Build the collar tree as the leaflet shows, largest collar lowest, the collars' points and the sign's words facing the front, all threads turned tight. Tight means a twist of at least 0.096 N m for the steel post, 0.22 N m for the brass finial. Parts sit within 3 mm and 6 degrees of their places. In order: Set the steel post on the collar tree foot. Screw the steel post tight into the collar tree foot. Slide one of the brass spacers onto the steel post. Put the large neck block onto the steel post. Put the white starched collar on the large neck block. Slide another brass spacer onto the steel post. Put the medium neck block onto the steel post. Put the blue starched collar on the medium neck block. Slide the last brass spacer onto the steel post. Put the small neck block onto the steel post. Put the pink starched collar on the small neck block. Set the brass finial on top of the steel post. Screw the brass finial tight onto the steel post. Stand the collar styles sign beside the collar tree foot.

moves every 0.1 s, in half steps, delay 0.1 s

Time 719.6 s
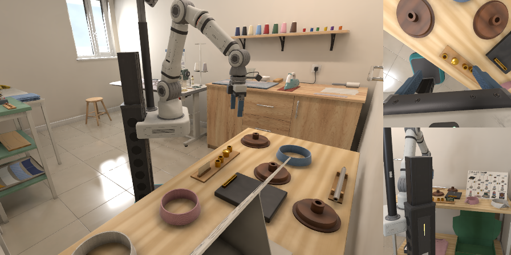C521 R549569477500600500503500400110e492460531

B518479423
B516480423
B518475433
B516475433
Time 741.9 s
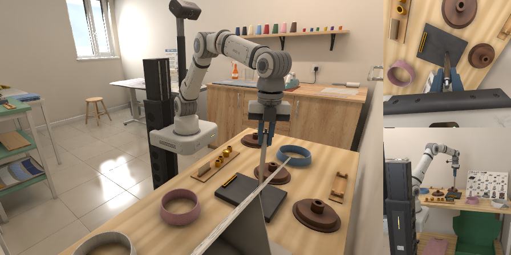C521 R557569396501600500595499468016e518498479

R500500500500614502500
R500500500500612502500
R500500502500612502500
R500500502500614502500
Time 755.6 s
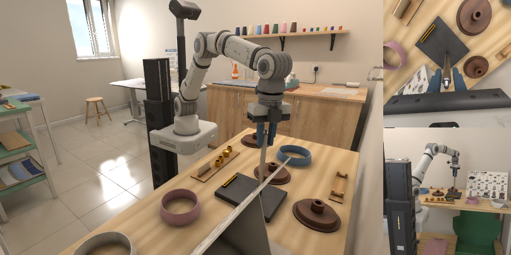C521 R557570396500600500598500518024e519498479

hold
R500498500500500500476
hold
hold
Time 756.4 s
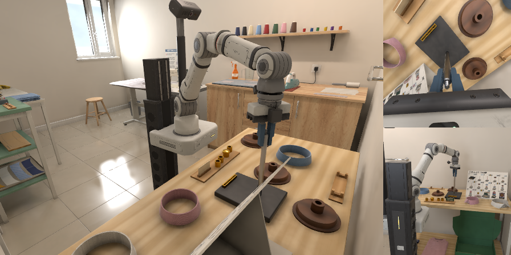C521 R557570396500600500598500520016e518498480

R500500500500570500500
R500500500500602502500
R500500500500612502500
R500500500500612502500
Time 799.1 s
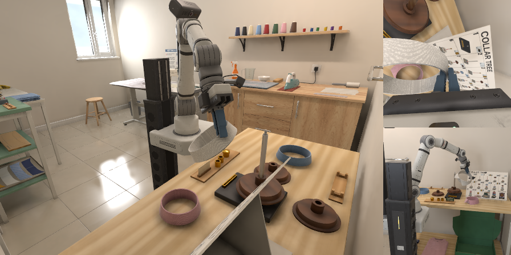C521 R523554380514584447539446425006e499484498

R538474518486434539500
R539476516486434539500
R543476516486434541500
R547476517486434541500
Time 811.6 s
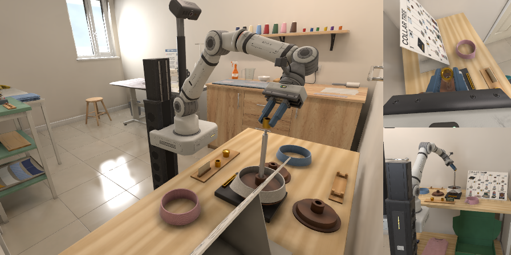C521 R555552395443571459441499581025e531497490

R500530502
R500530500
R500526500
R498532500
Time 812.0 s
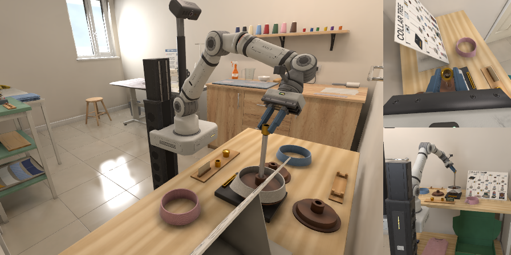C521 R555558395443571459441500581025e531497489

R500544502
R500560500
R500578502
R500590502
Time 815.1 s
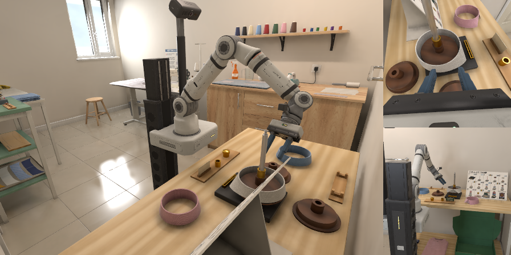C521 R574593420447570453434500575047e544501494

R536554562500488500500
R519548534502492500500
R507530513
hold
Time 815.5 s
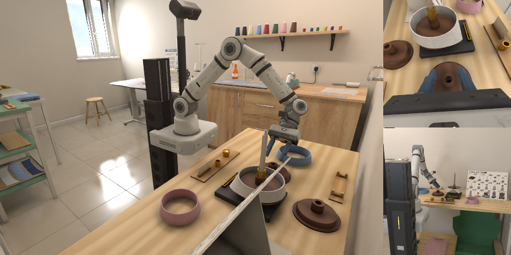C521 R580603431450570449428499570047e550503500

R500500502
hold
R500500500
R500512500
R500526500
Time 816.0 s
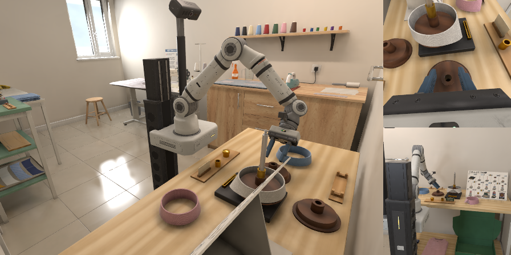C521 R580604432450571449428499570047e550503500

R498536500
R498538500
R498532500
R500524500
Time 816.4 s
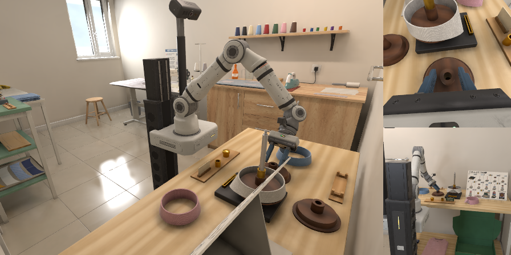C521 R580611432450571450428499570047e553506498

R500514500
hold
hold
hold
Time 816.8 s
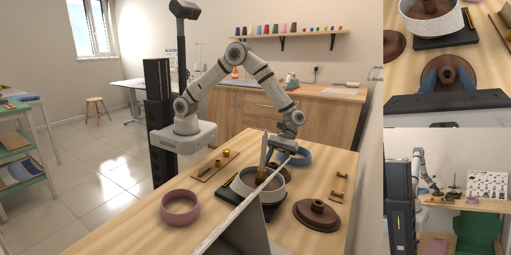C521 R580614432450571450428499570047e554508497

R500498500500498498460
R500498500500498498460
R500498500500500500460
R500500500500500500460
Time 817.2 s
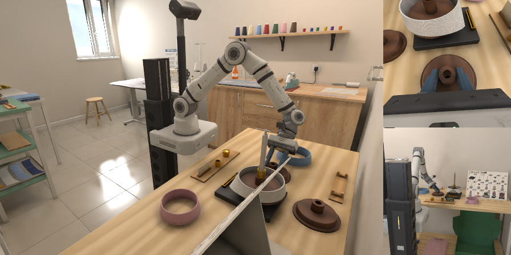C521 R580614432451571449428500569036e554508497

hold
R500500500500500500500
R500492500
R500472500
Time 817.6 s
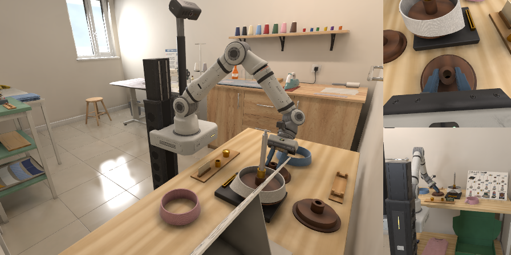C521 R580614432451571449428500569034e554508497

R498444500
R496414496498502500500
R495394493500504500500
R495382491500506500500
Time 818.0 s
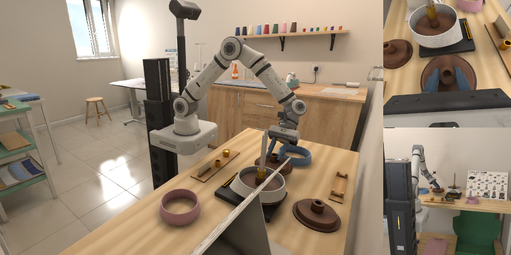C521 R580601431451571449428500570034e549503500

R493378489500506502500
R493378487498506502500
R491378487500506500500
R487378485500508500500
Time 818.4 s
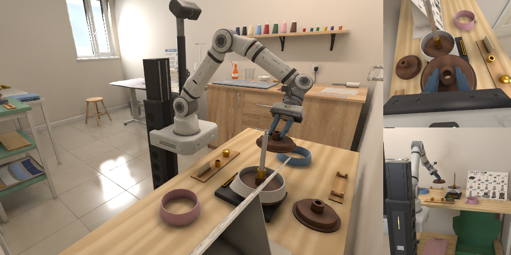C521 R578575429449571451431500573034e541495504

R482382478500508500500
R477386468498508502500
R470398457498508502500
R465420448498508500500
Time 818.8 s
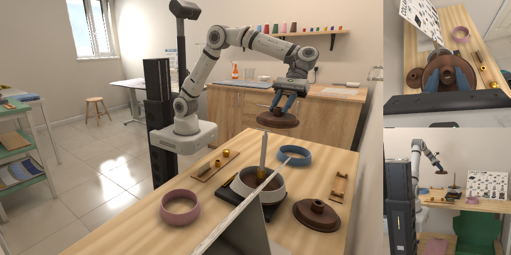C521 R574550424446571455436500576034e534491506

R458446439500506500500
R449472429500506502500
R446490420
R444500416498504500500
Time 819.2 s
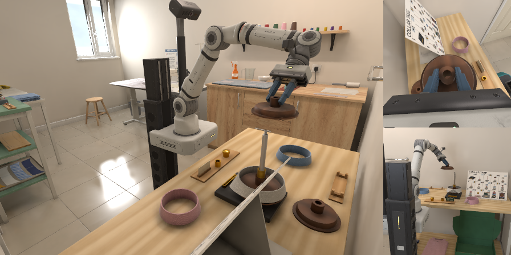C521 R564540410444571457439500580034e532491500

R449500427
R463502448500502500500
R479510472
R491526489
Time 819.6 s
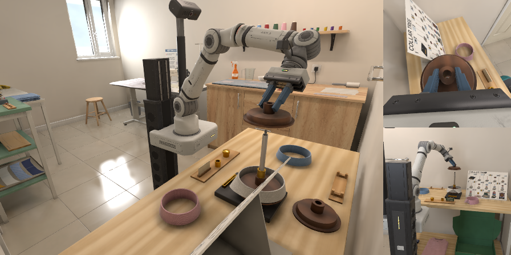C521 R555541396443571458441500581034e530495492

R496532498
R500520500
hold
hold
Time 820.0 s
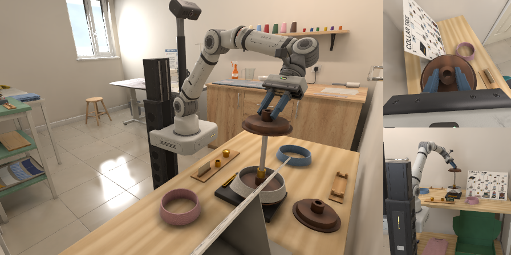C521 R554546395443571458441500581034e530495491

R500510500
R500522500
R500530500
R500528502
R500528502
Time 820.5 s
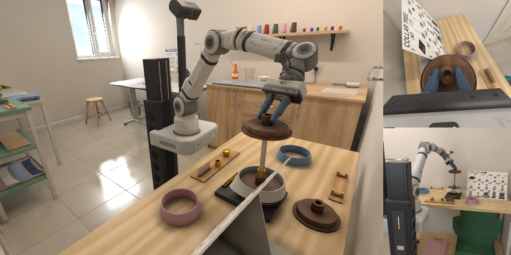C521 R555550395443571458441500581034e530496490

R500530502
R500544502
R500562500
R500580500
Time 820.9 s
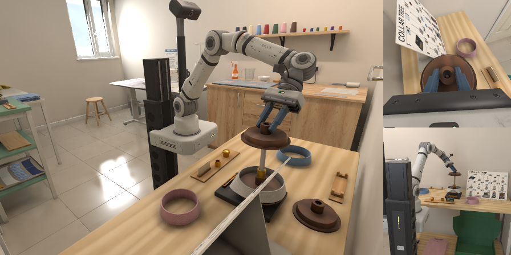C521 R555558395443571458441500581034e531497490

R500590500
R500582502
R500570502
R500548502
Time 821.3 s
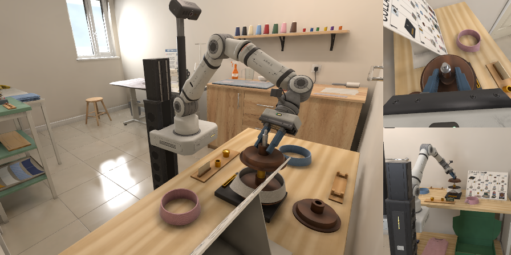C521 R555576395443571458441500581034e534500486

R500528502
R500512502
hold
hold
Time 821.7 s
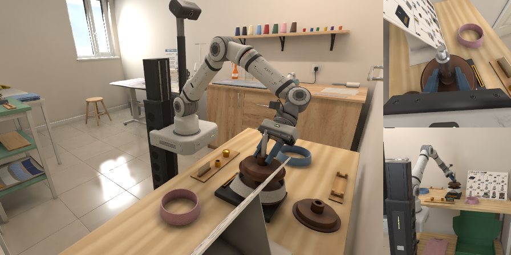C521 R555583395443571458441500581034e535503484

hold
R498498502500500500512
hold
hold
hold
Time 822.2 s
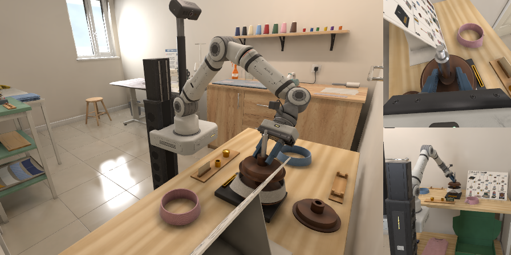C521 R554583395443571458441500581042e535502484

hold
hold
R508492505
R521476514
R536462524
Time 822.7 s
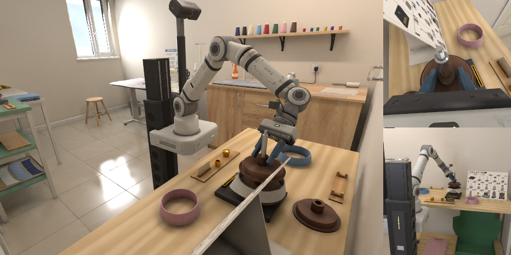C521 R555583396443571458441500581046e535502485

R545456533
R554470540498500498481
R562492546498502496500
R573514556499504494500
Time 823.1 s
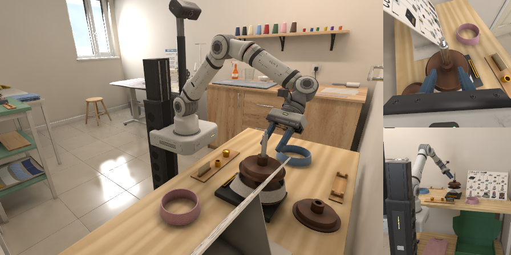C521 R564575402444571458441501581043e538501489

R586530565499508492500
R591538573499512490500
R593544574497516488500
R591548573497520486500
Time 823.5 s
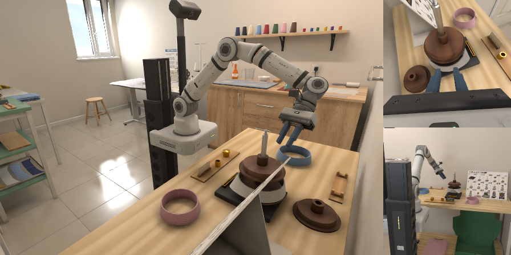C521 R581580416446574460446505584027e546504493

R589552573497524486500
R587556571499524488500
R588560569499522490500
R584560567499518492500
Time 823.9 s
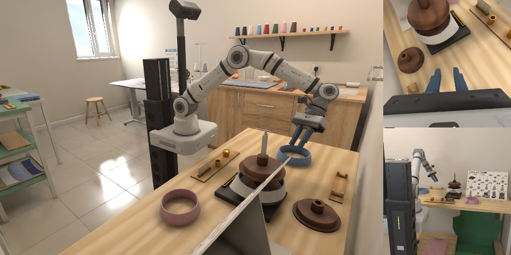C521 R601591431447578467461511591027e558513496

R576558562499512494500
R563550551499508494500
R545538537
R524522521500502498500
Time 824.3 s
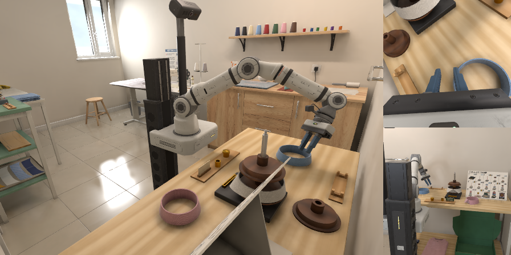C521 R617603444448580472471514595027e570525499

R509508509
hold
hold
R500500500
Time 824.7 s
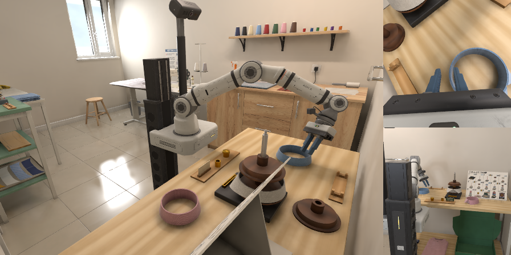C521 R620606447448581473472514595027e572528500

R500512500
R500534500
R498546500
R500544500
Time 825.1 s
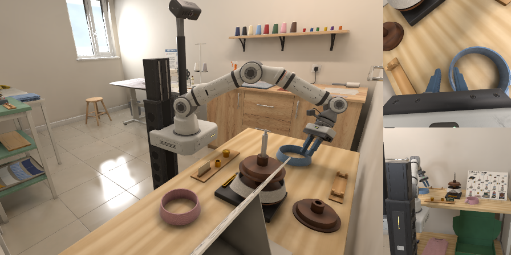C521 R620609447448581473472514595027e572529500

R500528500
hold
hold
hold
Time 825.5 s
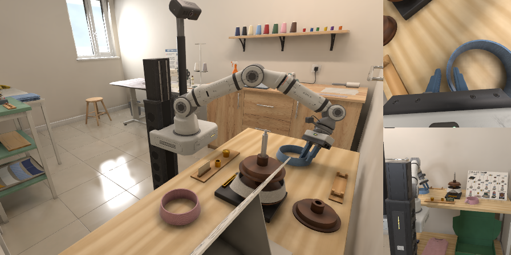C521 R620616447448581473472514595027e574532499

hold
R500500500500500500474
hold
hold
